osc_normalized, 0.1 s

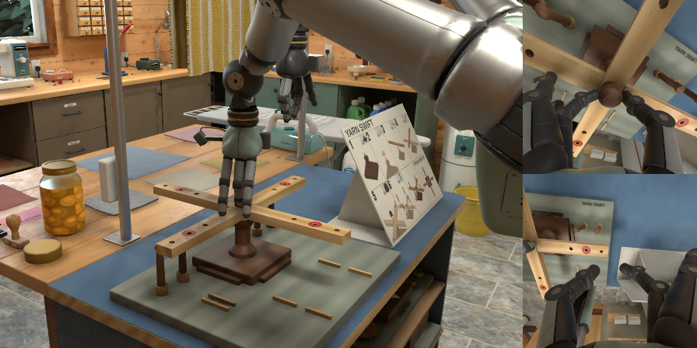R 549 -331 301, 1 0 -100, 0 -100 0, 28, tips 0 -24 145, 23 102 130, 0 22 146, -23 101 130. L 559 -96 175, 0 -1 -100, 24 -97 1, 28, tips 0 24 145, 23 -79 145, 0 -21 146, -23 -78 145. Base. Camera 126 819 548, 38 -87 -31, -92 -40 2

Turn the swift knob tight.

[0.000, 0.000, 0.000, 0.000, 0.000, 0.000, 0.55, 0.000, 0.000, 0.000, 0.000, 0.000, 0.000, 0.000, 0.000, 0.000, 0.000, 0.000, 0.000, 0.000, 0.000, 0.000, -0.012, 0.000, -0.171, 0.80, 0.000, 0.000, 0.000, 0.000, 0.000, 0.000, 0.000, 0.000, 0.000, 0.000, 0.000, 0.000, 0.000, 0.000, 0.000]
